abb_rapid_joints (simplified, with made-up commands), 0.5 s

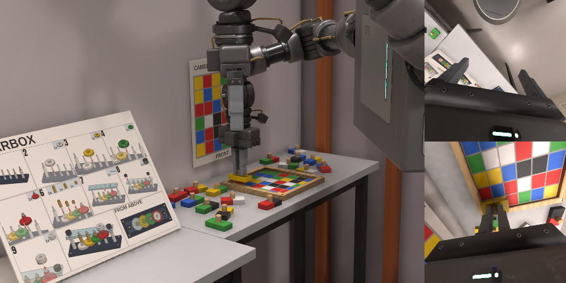R joints 48 82 -63 103 -77 -8 58, 354 -572 52, 0 0 -100, -77 64 0, 12. L joints 130 11 -102 123 -64 31 -155, 382 64 330, 0 0 -100, 0 100 0, 110. Torso joints 771. Base. Camera 415 1119 539, 1 -97 -23, -100 0 -3
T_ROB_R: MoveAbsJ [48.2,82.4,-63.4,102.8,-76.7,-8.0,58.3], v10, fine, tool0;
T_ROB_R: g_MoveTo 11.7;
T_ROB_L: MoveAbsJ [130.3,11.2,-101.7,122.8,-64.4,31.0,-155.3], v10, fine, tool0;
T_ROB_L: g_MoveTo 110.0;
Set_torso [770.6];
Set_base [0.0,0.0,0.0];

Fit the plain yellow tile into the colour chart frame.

T_ROB_R: MoveAbsJ [47.0,81.2,-64.1,100.9,-74.8,-8.8,57.1], v30, fine, tool0;
T_ROB_R: g_MoveTo 0.4;
